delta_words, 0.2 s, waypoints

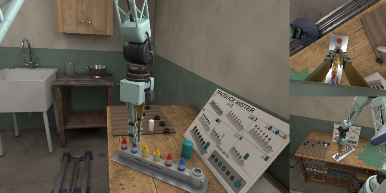R -14 405 662, 0 100 0, 45 0 89, 11. Base. Camera 1374, 2 33 94, 100 -6 0

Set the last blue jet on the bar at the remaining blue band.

R right 1 down 7 tipaway 0 close 3 B500500500
